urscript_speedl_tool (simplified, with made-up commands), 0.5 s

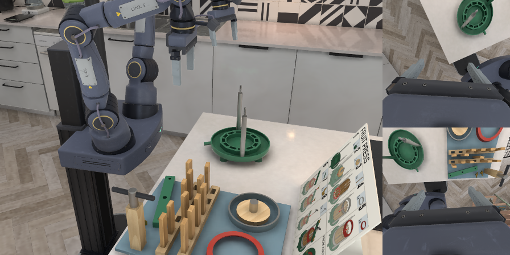R -25 394 1020, 0 100 1, -29 1 -96, 110. L 130 446 1514, 15 97 -17, -74 0 -67, 110. Base. Camera 789, -1 49 87, 100 1 0

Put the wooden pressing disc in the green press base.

right: speedl(in_tool([-0.028, 0.231, 0.043, 0.00, 0.00, 0.07]), a=5)
right: rq_move(0)
left: speedl(in_tool([-0.005, 0.061, 0.082, -0.22, 0.27, 0.66]), a=5)
left: rq_move(0)
set_base([0.000, 0.000, 0.000])
